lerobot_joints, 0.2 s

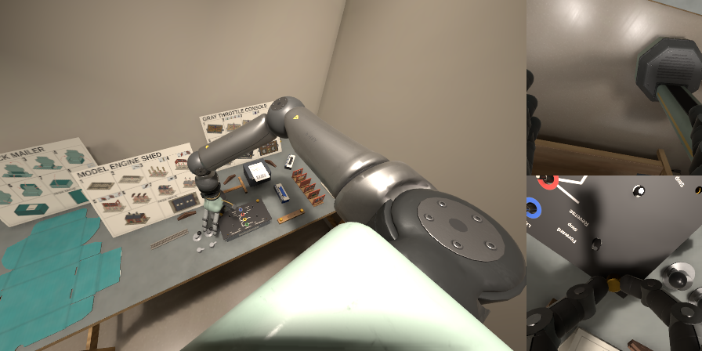R joints 88 18 -118 86 -61 0 34, 533 -104 58, 1 -1 -100, -56 83 -1, 8, tips 0 -14 144, 23 83 143, 0 12 146, -23 85 142. L joints 12 146 -25 128 -48 37 -146, 317 484 384, 0 0 -100, 0 -100 0, 126, tips 0 76 145, 23 -74 147, 0 -74 147, -23 -74 147. Torso joints 868. Base. Head -34 49. Camera 118 -43 742, 54 -37 -75, -57 -82 0
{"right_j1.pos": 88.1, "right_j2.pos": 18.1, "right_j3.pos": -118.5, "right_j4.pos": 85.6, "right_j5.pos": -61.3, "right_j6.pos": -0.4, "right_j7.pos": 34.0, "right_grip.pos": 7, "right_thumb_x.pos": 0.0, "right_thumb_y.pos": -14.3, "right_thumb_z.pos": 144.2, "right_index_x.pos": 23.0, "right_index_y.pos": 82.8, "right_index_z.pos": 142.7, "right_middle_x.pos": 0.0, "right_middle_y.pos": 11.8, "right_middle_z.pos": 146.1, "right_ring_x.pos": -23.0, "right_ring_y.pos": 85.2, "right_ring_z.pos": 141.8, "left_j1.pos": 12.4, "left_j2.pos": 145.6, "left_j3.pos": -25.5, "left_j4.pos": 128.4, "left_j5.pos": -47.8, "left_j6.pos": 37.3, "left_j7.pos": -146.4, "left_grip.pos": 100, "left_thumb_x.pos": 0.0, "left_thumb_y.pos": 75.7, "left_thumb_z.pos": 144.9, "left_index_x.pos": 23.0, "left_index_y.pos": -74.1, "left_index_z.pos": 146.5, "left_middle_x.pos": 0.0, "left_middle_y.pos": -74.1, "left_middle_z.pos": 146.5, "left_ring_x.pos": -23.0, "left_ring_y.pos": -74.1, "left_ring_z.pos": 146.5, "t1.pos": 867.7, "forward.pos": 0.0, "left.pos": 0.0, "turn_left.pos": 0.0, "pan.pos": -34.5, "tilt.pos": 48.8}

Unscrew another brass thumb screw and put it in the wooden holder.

{"right_j1.pos": 90.8, "right_j2.pos": 16.3, "right_j3.pos": -123.5, "right_j4.pos": 85.8, "right_j5.pos": -57.5, "right_j6.pos": 2.2, "right_j7.pos": 8.1, "right_grip.pos": 0, "right_thumb_x.pos": 0.0, "right_thumb_y.pos": -4.1, "right_thumb_z.pos": 139.9, "right_index_x.pos": 23.0, "right_index_y.pos": 78.0, "right_index_z.pos": 144.5, "right_middle_x.pos": 0.0, "right_middle_y.pos": -4.6, "right_middle_z.pos": 139.0, "right_ring_x.pos": -23.0, "right_ring_y.pos": 81.2, "right_ring_z.pos": 143.3, "left_j1.pos": 12.2, "left_j2.pos": 145.3, "left_j3.pos": -25.6, "left_j4.pos": 128.5, "left_j5.pos": -47.7, "left_j6.pos": 36.9, "left_j7.pos": -146.3, "left_grip.pos": 100, "left_thumb_x.pos": 0.0, "left_thumb_y.pos": 75.7, "left_thumb_z.pos": 144.9, "left_index_x.pos": 23.0, "left_index_y.pos": -74.1, "left_index_z.pos": 146.5, "left_middle_x.pos": 0.0, "left_middle_y.pos": -74.1, "left_middle_z.pos": 146.5, "left_ring_x.pos": -23.0, "left_ring_y.pos": -74.1, "left_ring_z.pos": 146.5, "t1.pos": 869.6, "forward.pos": 0.1, "left.pos": -0.1, "turn_left.pos": 0.0, "pan.pos": -34.5, "tilt.pos": 48.7}
